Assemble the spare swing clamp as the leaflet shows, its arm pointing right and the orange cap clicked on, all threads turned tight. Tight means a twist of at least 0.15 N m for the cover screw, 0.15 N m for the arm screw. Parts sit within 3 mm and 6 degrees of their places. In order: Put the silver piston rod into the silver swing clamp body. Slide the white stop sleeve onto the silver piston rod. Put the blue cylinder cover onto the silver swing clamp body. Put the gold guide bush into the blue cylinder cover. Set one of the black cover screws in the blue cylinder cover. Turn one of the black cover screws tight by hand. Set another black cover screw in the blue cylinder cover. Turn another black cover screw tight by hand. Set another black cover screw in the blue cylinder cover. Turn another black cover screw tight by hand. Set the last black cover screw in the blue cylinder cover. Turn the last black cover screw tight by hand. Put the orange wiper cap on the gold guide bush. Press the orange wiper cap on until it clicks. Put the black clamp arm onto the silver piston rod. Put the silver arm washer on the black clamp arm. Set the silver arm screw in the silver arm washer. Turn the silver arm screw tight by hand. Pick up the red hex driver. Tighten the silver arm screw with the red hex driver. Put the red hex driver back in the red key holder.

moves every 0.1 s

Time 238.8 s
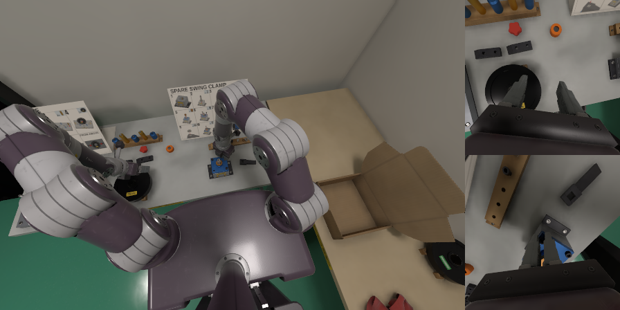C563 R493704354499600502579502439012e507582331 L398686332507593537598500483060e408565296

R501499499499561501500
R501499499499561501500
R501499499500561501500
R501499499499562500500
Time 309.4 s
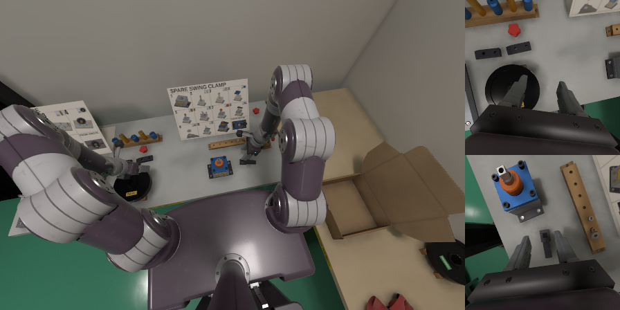C563 R518701355462593501503501600048e541579341 L398684332507593537598500483060e409564295

R501532500
R501520500
R501509499
R501502499
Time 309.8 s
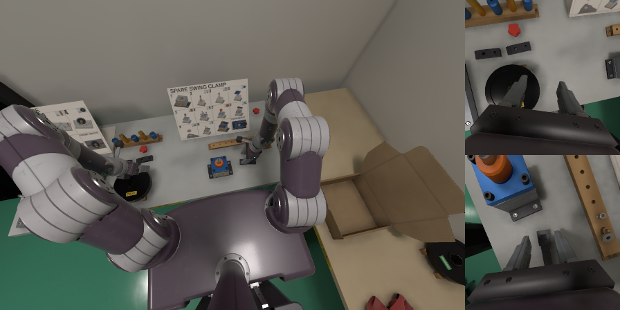C563 R518711355463593501503500600048e541589343 L398684331507593537598500483060e409564295

hold
hold
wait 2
R501504499
R500509499501501501500
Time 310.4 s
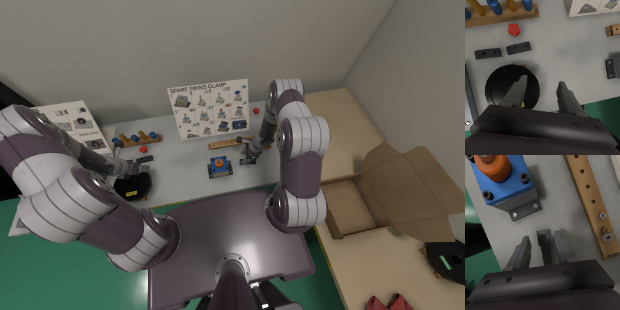C563 R518711356463593502503500600048e541590343 L398684332507593537598500483060e409564295

R500515499
R500517500
R501517500
R501514499
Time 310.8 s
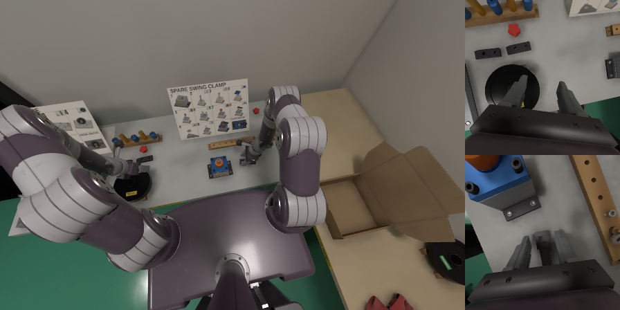C563 R518719356462592502504499600048e541597343 L398684332507593537598500483060e409564295

R501509499
R500505499
hold
hold
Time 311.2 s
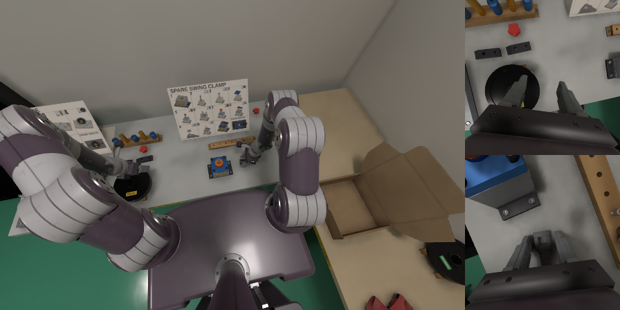C563 R518722356462592503504499600048e541600343 L398684332507593537598500483060e409564295

hold
R501499499500500500460
R501499499500500500460
R501499499500500500471
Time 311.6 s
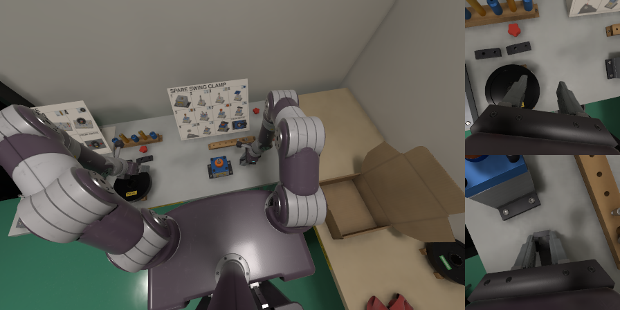C563 R518722356462592503504499600030e541600343 L398684332507593537598500483060e409564295

hold
R501498499
R501493499
R500487500
R500483500
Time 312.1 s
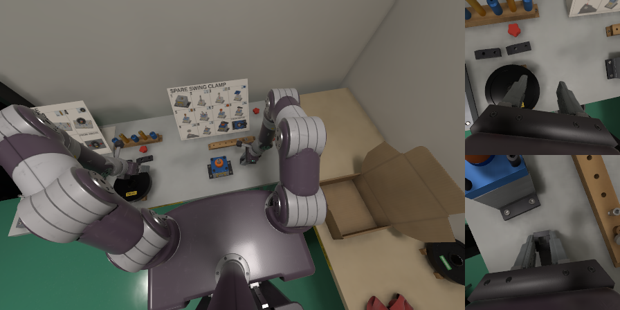C563 R518719356462592503504499600030e541597343 L398684331507593537598500483060e409564295

R500484499
R501489498
hold
hold
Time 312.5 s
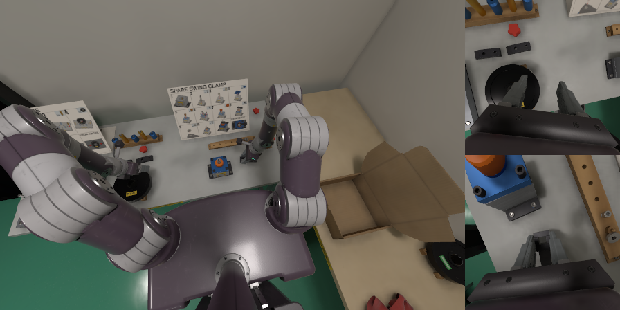C563 R518715356462592503504499600030e541593343 L398684332507593537598500483060e409564295

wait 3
R500499499
hold
R500499499
hold
hold
R500493498
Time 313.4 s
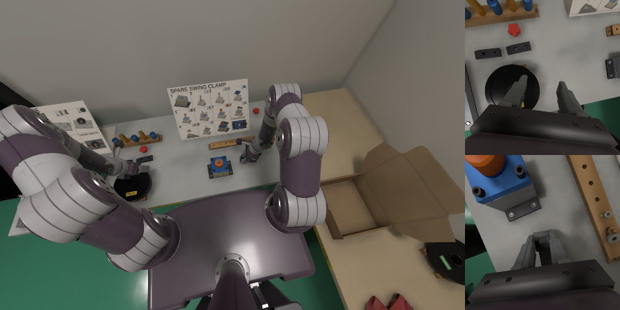C563 R518715356462592502504499600030e541593343 L398684331507593537598500483060e409564295

R497486498
R491476496501498500500
R484468493500495499500
R476462490500493499500
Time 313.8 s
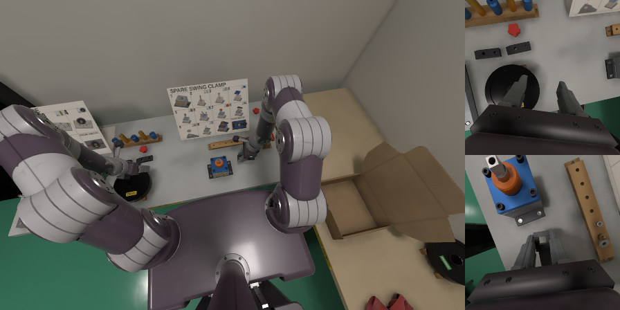C563 R513704354463593502500498600030e537585340 L398684331507593537598500483060e409564295

R470461488500493500500
R467462487499492501500
R467464486499492501500
R468469487499492500500
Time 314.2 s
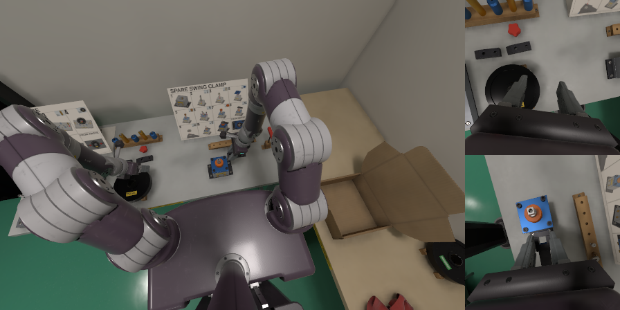C563 R500689349463593497490499599030e527570334 L399684332507593537598500483060e410564295

R470476487500492500500
R479489491
R489501495499497501500
R497504498499499501500
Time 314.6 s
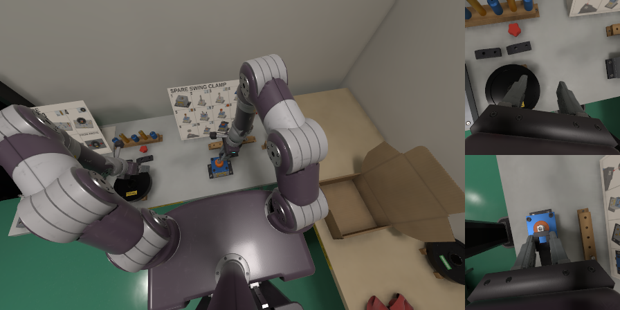C563 R492686347463593494483500598030e521566331 L399684332507593537598500483060e410564295

hold
hold
hold
R496499497
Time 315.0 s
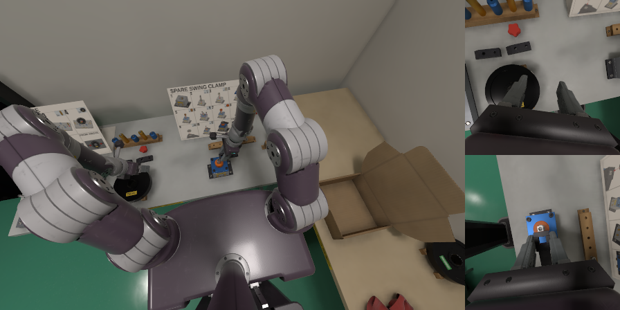C563 R491686346463593494483499599030e520566331 L399684332507593537598500483060e409564295

R491499496501500500500
R489500495
R490501495
R494504495
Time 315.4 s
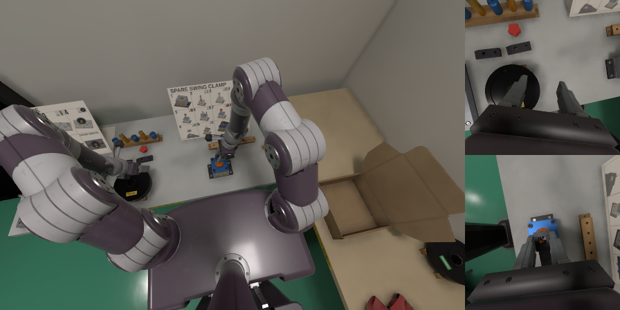C563 R487687345463593495483499599030e517567330 L399684332507593537598500483060e410564295

R498504497
R500502499
hold
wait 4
R502499499
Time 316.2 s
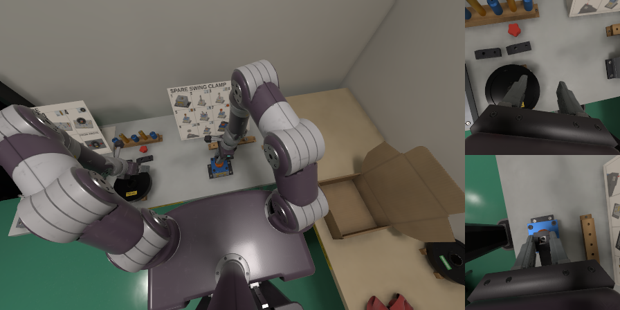C563 R486689345463593495483499599030e516568330 L399684332507593537598500483060e410564295

hold
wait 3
R501501499
R501504499
R502505499
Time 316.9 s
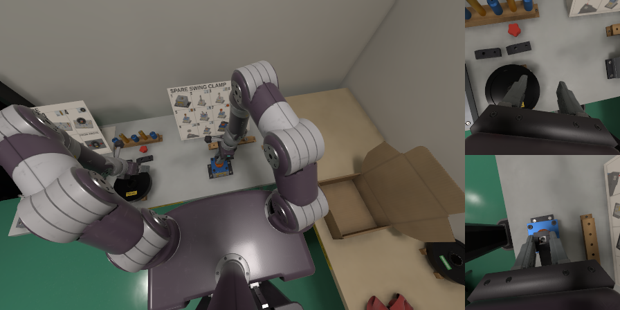C563 R486689345463593495483499599030e516569330 L399684332507593537598500483060e410564295

R502504499
R501499499
hold
hold
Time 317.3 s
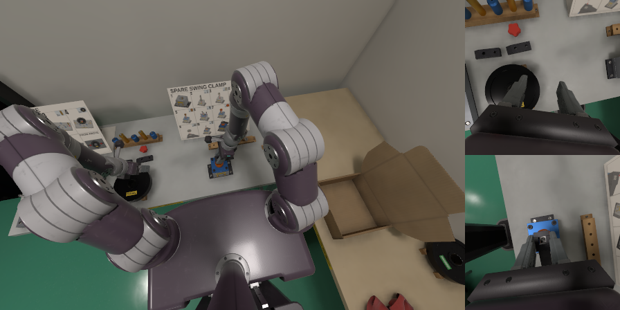C563 R486690345463593495483499599030e516569331 L399684332507593537598500483060e409564295

hold
hold
hold
R502499498500501501500
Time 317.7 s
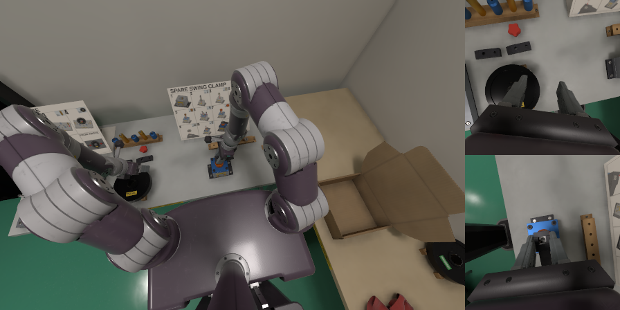C563 R486690345463593495483499599030e516569330 L399684332507593537598500483060e410564295

R501499498500502501500
R502500498500501500500
hold
R502500499500497500500
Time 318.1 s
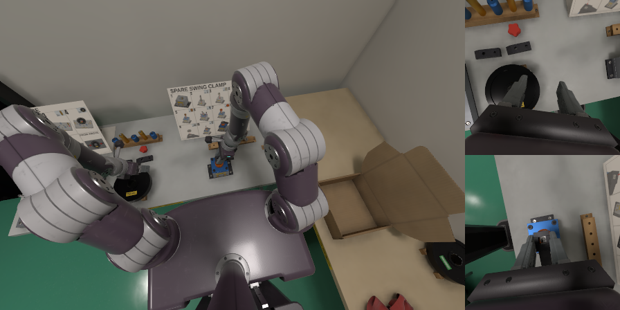C563 R486690345462593495484499599030e516569330 L399684332507593537598500483060e410564295

R502500499500496500500
R502500500
R502500501500501499500
R501500501500503499500
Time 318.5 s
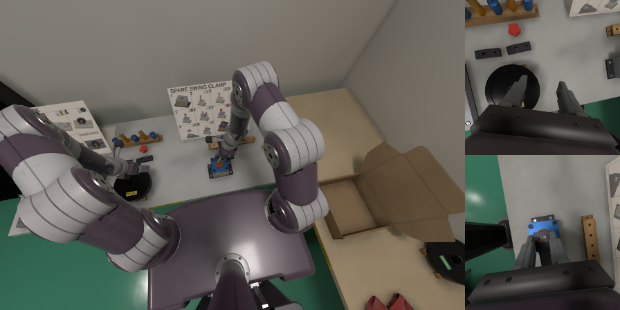C563 R487690345462592494482499598030e517570331 L399684332507593537598500483060e410564295

R501500501501504500500
R500500500501501500500
R500500500500497500500
R500500498
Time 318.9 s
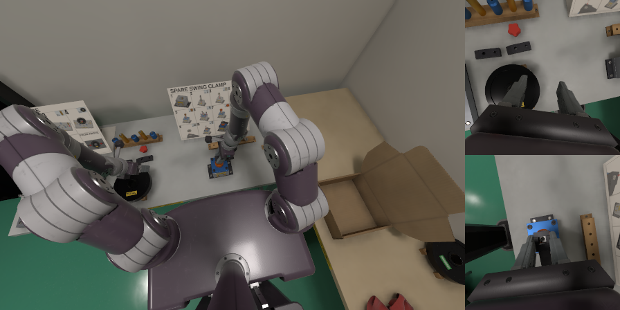C563 R486690345463593495483499598030e516570331 L398684332507593537598500483060e409564295

hold
R501499498501501500500
R501499498501503500500
R502498498500502500500
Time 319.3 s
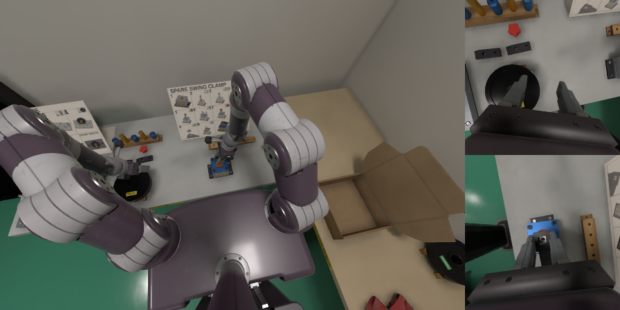C563 R486690345463593496484498599030e516570330 L399684331507593537598500483060e410564295

R502498499500499500500
hold
hold
hold
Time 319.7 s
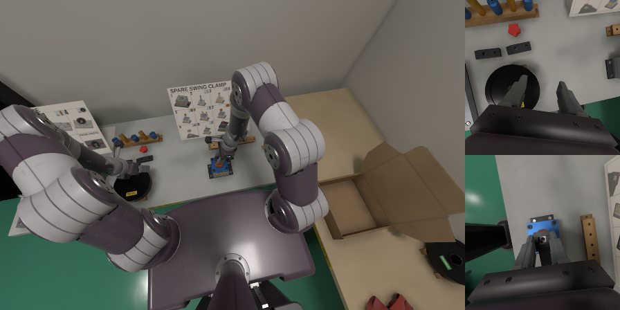C563 R486690345463593495483498598030e516570330 L399684332507593537598500483060e410564295

hold
R501500499
R501502498
R501503498
R501504499
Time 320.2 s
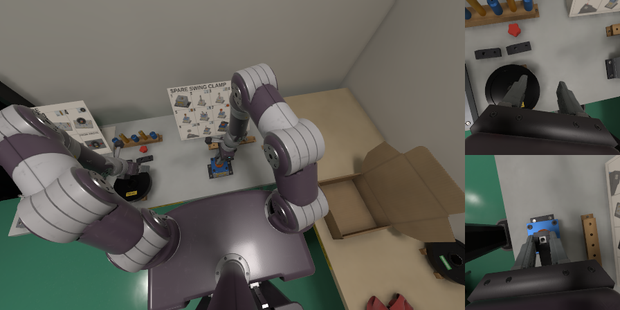C563 R486691345463593495483498599030e516571330 L399684332507593537598500483060e410564295

R501504499
R501504499
R502504499
R502504498
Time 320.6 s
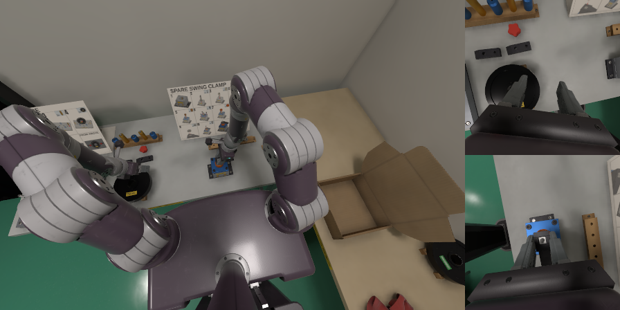C563 R486693345463593495483498598030e516573331 L399684332507593537598500483060e410564295

R501502499
R501499499
hold
hold
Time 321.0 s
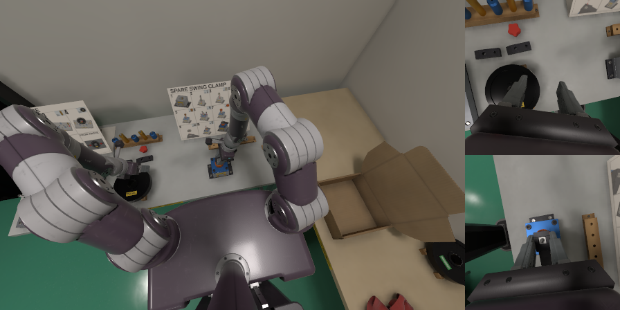C563 R486693345463593495483498598030e516573331 L399684332507593537598500483060e410564295

hold
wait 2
R501499498500500500515
hold
hold
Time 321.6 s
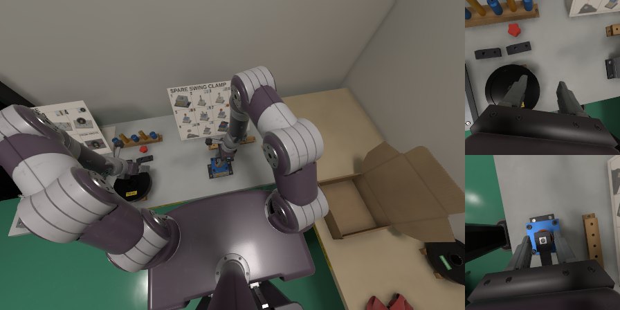C563 R486693345463593495483498598045e516573331 L399684332507593537598500483060e410564295

hold
R501497499
R502490500
R505482504
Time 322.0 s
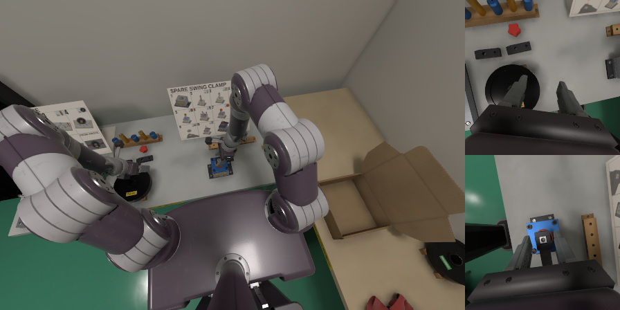C563 R487691345463593495483498598045e516571331 L399684332507593537598500483060e410564295

R512475513500501500500
R520479523499503500493
R527494533499504500500
R532510539500504499500
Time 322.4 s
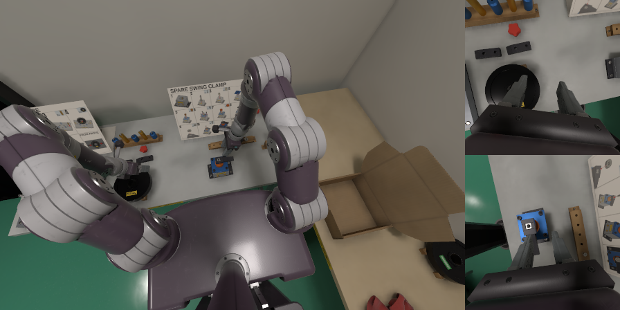C563 R495685356462593496487499599038e523566334 L399684332507593537598500483060e410564295

R532519540500504499500
R531523539500504499500
R531525538501504499500
R531526537501505499500
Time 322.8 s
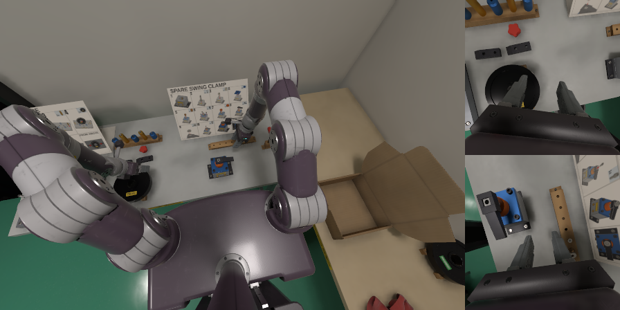C563 R508695372463593497492500600038e532577343 L399684331507593537598500483060e410564294

R531526538501505499500
R530525537501504499500
R528524535501504500500
R524521530501503500500
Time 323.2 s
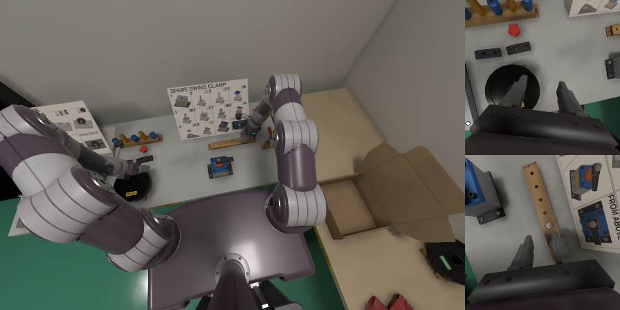C563 R520706386464593499498500600038e541591350 L398684331507593537598500483060e409564294

R517515521501503499500
R510508512
hold
hold
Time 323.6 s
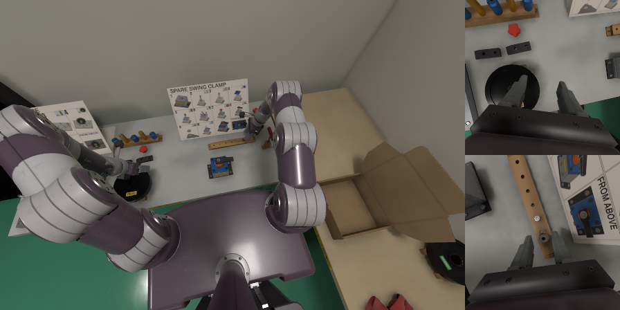C563 R524709391464593500500500600038e544598351 L398684331507593537598500483060e409564294

R500499499501500500500
hold
hold
R500505500500502501500
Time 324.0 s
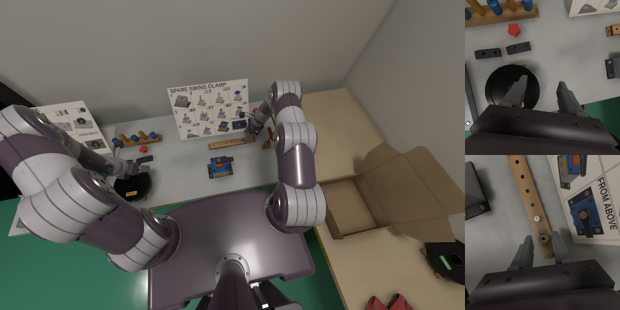C563 R524709391464593501500499600038e544598351 L398684331507593537598500483060e409564294

R500512499500503501500
R500518499500503501500
R501519499501503501500
R501514499
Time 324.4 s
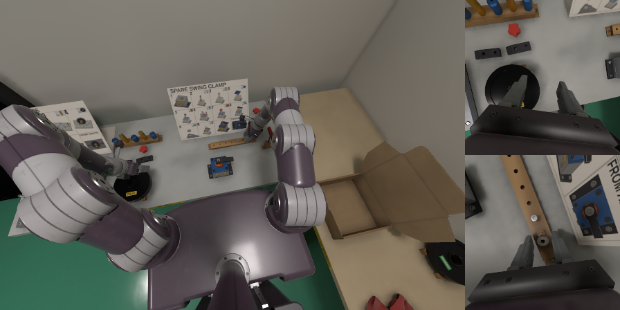C563 R524717391463593502504499600038e545604351 L398684331507593537598500483060e409564294

R501508499
hold
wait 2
R500499499500500500462
hold
